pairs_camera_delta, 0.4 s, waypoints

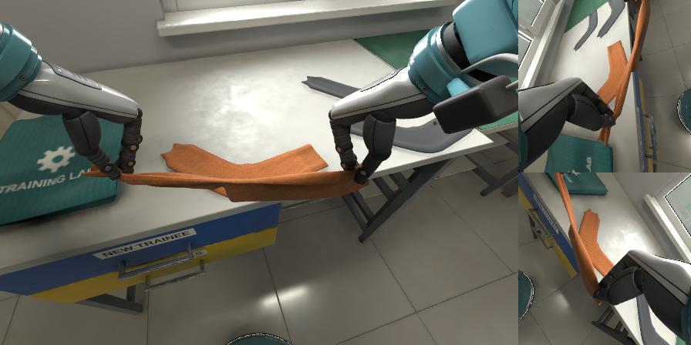R 128 -4 294, 13 76 64, -53 -49 69, 0, tips 15 33 125, 17 49 125, 4 49 125. L -190 -9 298, -15 75 65, -59 46 -67, 0, tips 15 -36 125, 20 -50 125, 3 -48 125. Base. Head 0 52. Camera 1193, 0 -62 -79

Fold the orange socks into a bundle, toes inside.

R: position x=-1 y=-5 z=+46 grip=+1 thumb thumb_x=+3 thumb_y=+22 thumb_z=-7 index index_x=+2 index_y=-13 index_z=-5 middle middle_x=+1 middle_y=-4 middle_z=-2 | L: position x=-1 y=-5 z=+46 thumb thumb_x=+3 thumb_y=-22 thumb_z=-8 index index_x=+0 index_y=+14 index_z=-6 middle middle_x=+1 middle_y=+6 middle_z=-3 | base forward=+0 left=+0 turn_left=+0.0
